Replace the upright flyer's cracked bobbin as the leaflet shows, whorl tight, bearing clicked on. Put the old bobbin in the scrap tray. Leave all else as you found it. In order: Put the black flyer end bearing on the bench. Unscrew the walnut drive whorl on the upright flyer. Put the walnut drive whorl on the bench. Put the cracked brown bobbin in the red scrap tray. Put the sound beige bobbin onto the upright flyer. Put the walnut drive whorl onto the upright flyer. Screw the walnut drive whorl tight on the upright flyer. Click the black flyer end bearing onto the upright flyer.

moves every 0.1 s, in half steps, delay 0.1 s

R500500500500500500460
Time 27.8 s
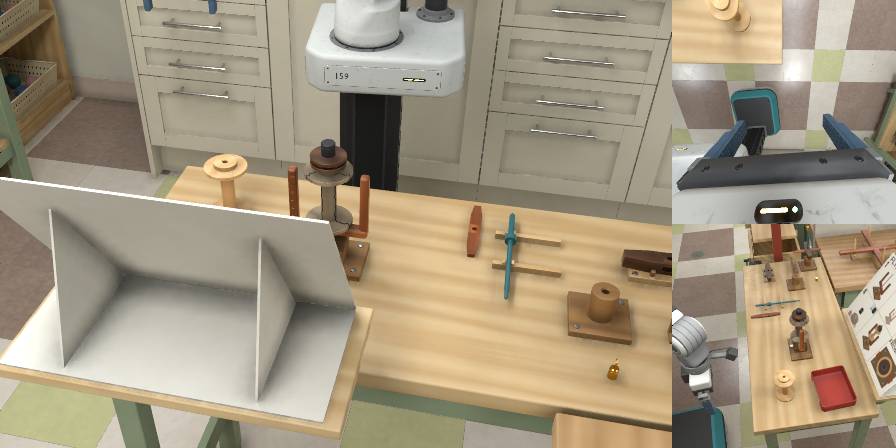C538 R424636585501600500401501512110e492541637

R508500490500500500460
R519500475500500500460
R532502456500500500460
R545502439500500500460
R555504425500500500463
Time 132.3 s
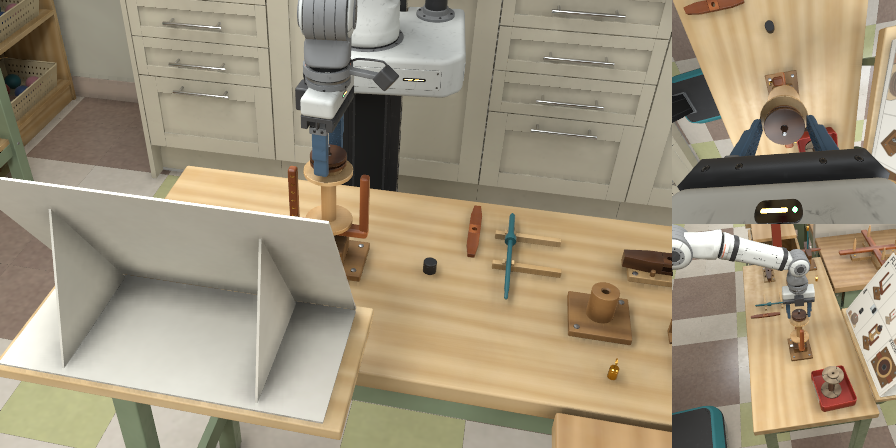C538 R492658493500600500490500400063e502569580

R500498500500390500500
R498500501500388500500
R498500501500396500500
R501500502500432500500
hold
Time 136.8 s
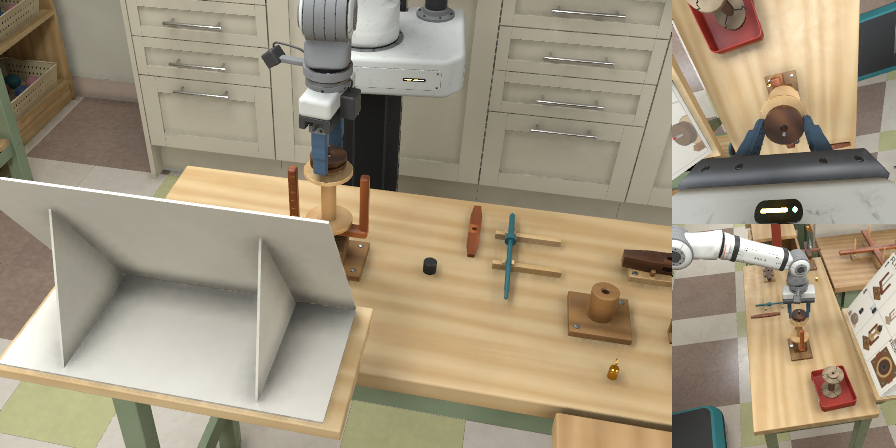C538 R492658493500600501534500594054e502569580

R500500500499522498500
R500500500499540498500
R500500500498540501500
R500500500498528501500
R500500500498516501500
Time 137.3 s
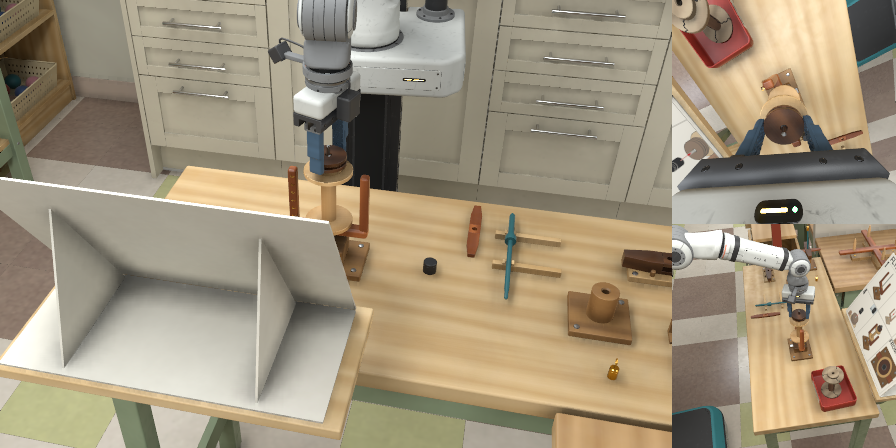C538 R492658493500600501555500584054e502569580

hold
hold
R500500500500502500520
hold
hold
hold
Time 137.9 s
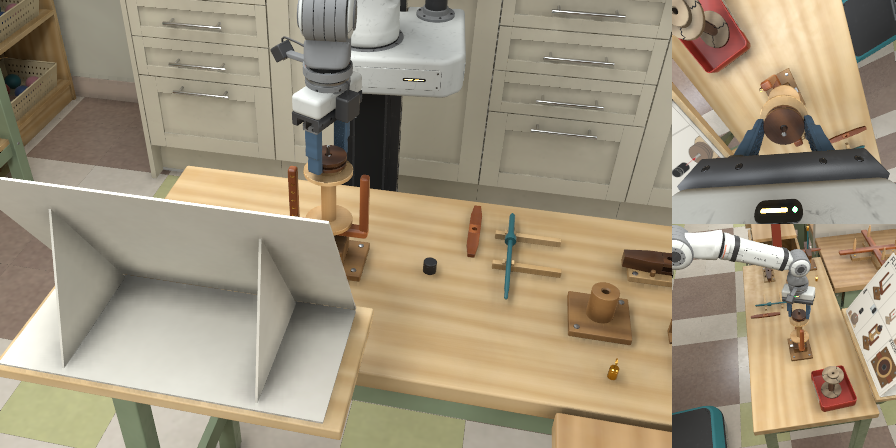C538 R492658493500600501557500582065e502569580

hold
hold
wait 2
R501482502500492500500
R501466502500484500466
R502454499498472501500
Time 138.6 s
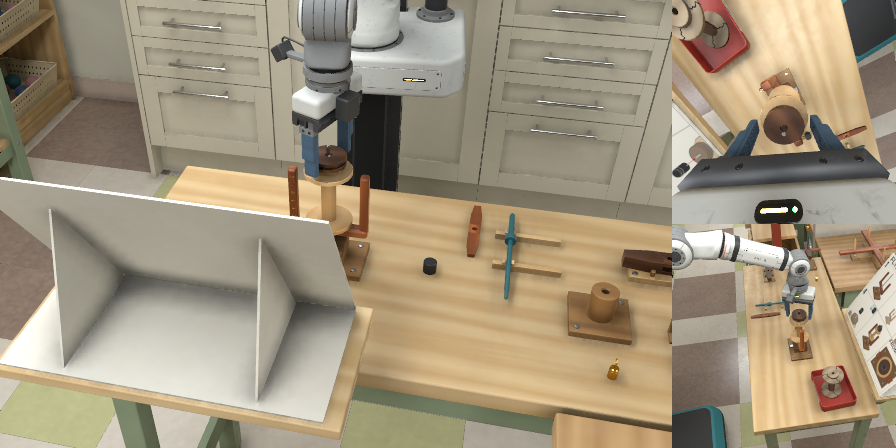C538 R492656493500600501555500584074e503568581

R504460499500464500500
R519472496500460500500
R537490494500460500500
R556504490500460500500
R571514487500458500500
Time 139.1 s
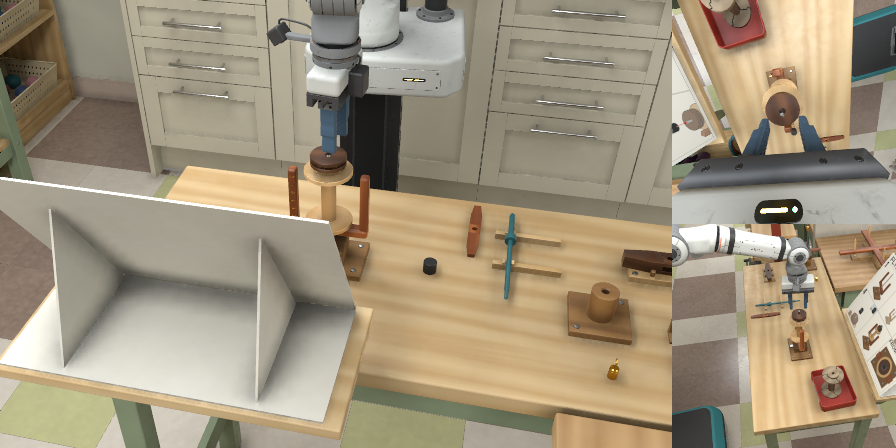C538 R498649492500600500525500597040e506567581

R585520485500458500500
R592526485500460500500
R590538486500460500500
R581552487500460500500
R568568489500460500500
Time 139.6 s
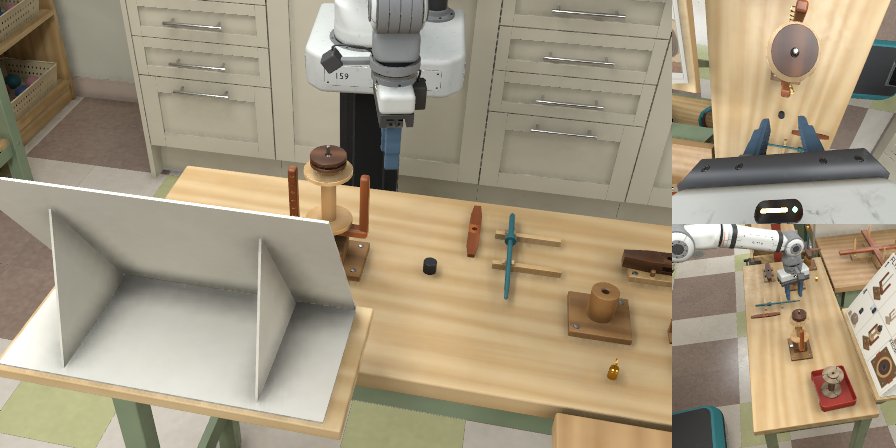C538 R519657488499600500488500599040e516572576

R556580490502460499500
R541588493502460499500
R533592494499458498500
R522590497499458498500
R514586500500460500500
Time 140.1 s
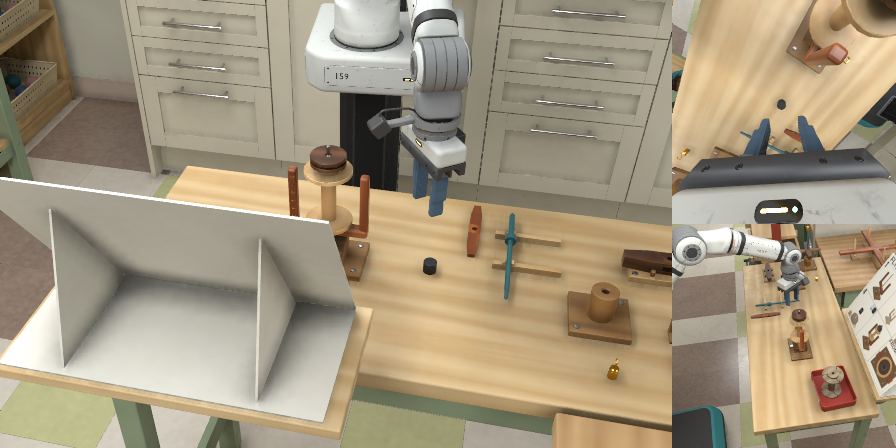C538 R532678486500600500453500588040e521582569

R509578499500460500500
R504566499500462500500
R502548499499468498500
R500536500499476498500
R499520503500488500500
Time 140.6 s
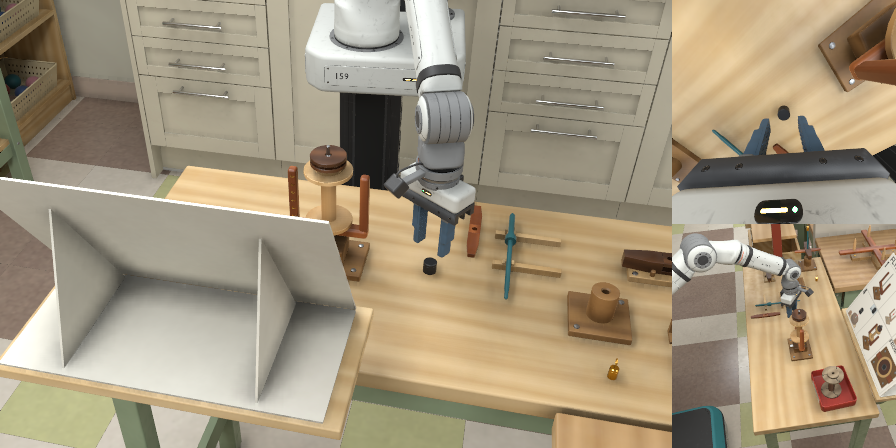C538 R533696486500600500427500569040e522590564

R500508500
hold
R500500500
hold
hold
R501512502
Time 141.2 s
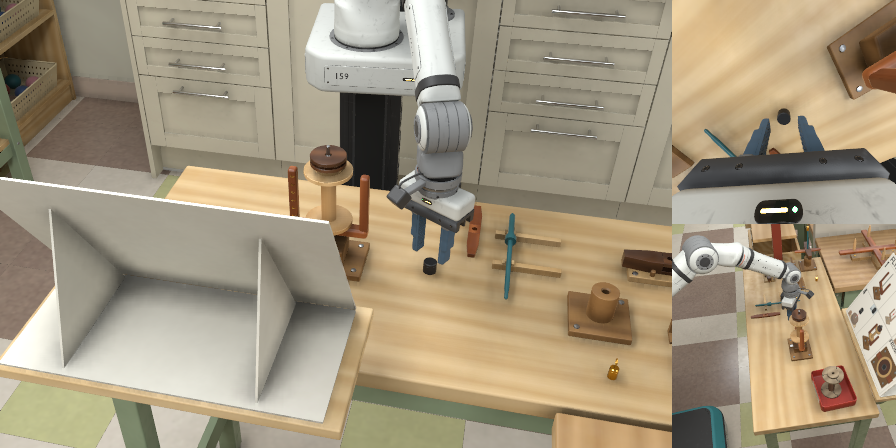C538 R533698486500600500425500567040e522591564

R501528502
R501536502500498500500
R500534500
R500524500
R500516500
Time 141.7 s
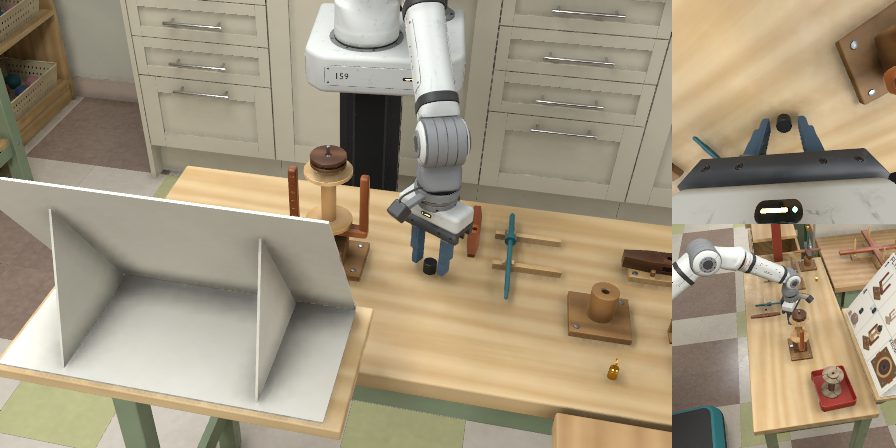C538 R533705486500600500425500566040e523595562

R500508500
hold
hold
R500498500500500500460
hold
hold
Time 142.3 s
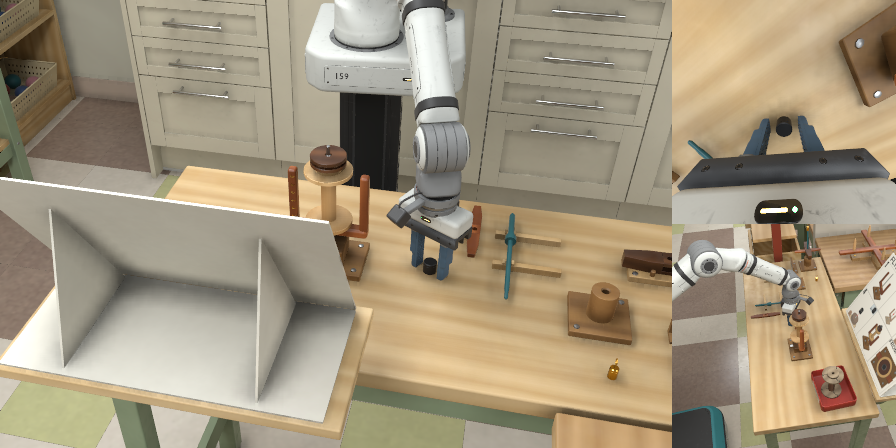C538 R533706486500600500425500566033e523595562

hold
hold
hold
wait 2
R499480503500498500500
R498456501500492500500
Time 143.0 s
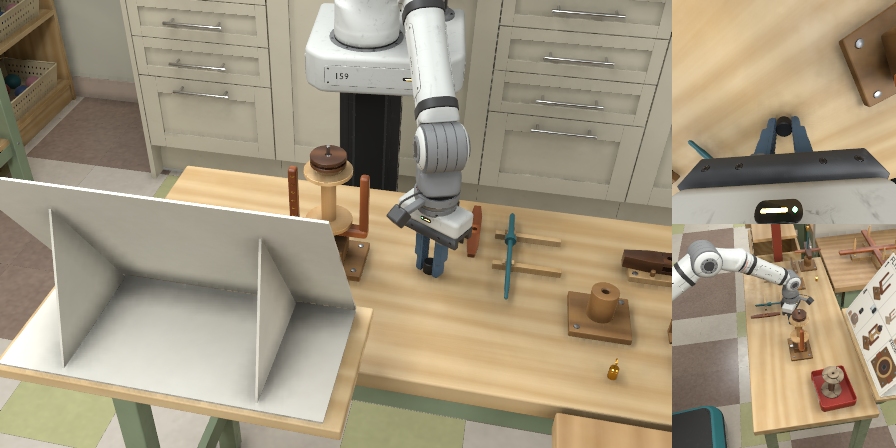C538 R533705486500600500425500566021e523594562

R498432501500486500500
R498420501500484500500
R496406501500482500500
R490396502500482500500
R484392501500482500500
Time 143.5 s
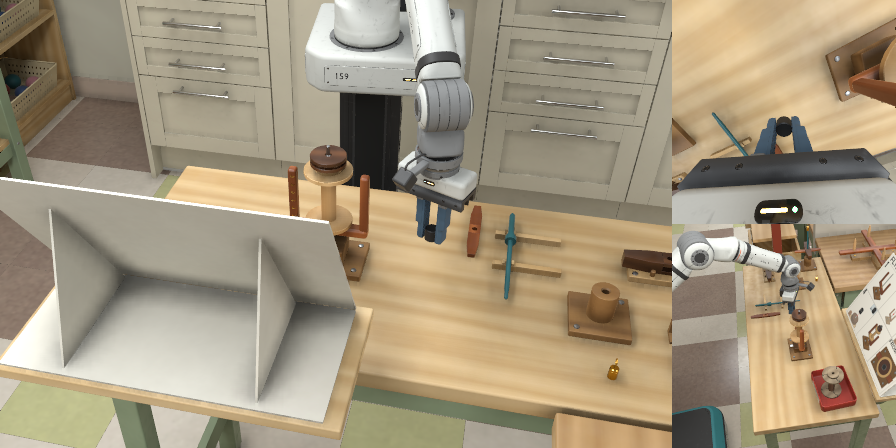C538 R532684486500600500416500554020e521583568

R480392502501482502500
R472396505501482502500
R463398506500482500500
R451404510500482500500
R439412511500480500500
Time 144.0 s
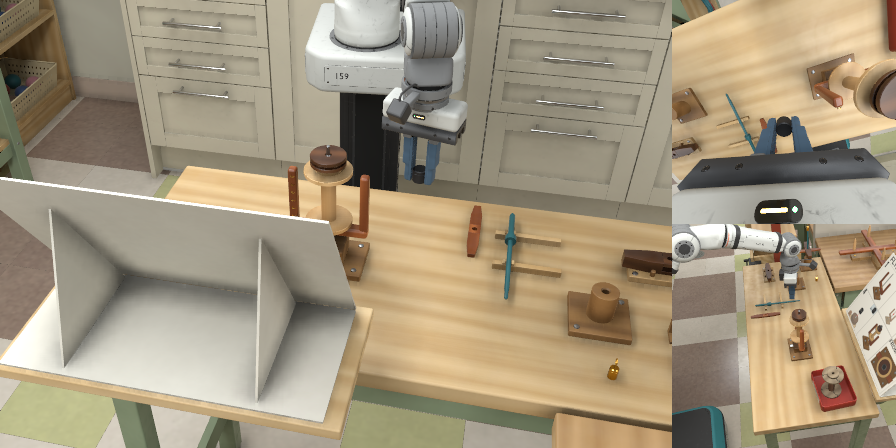C538 R524657487500600499408500540020e517572576

R424428514503480501500
R413446514503482501500
R407468516501482502500
R409486517500482500500
R421498516500482500500
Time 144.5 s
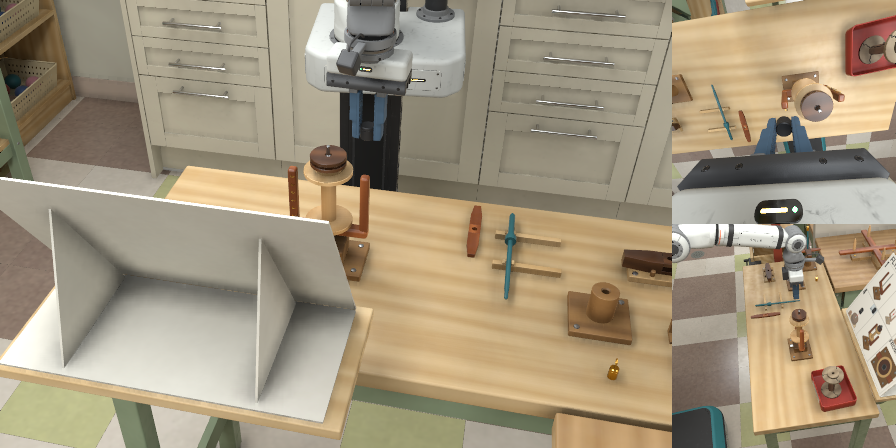C538 R502645491500600500403500523020e507566582

R436508510500482500500
R459516507501484502500
R479520505501490502500
R492514503
R498506501498498501500
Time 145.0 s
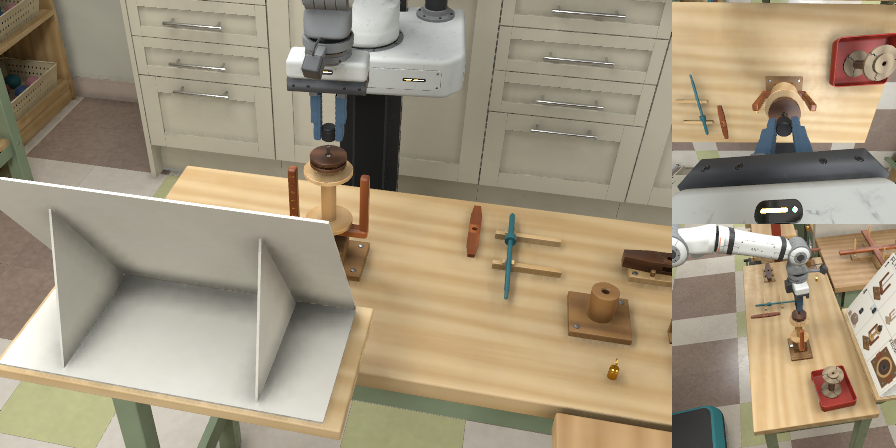C538 R493648493500600500401500512021e503566582

R500500500
hold
R500500500
R500508500
R500516500
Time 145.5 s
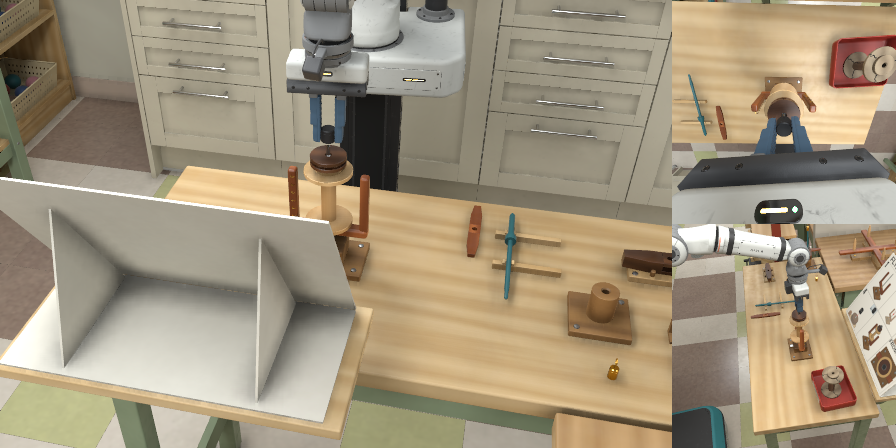C538 R492649493500600500401500512021e503566582

R500520500
R500520500
R500520500
R500522500
R501520502
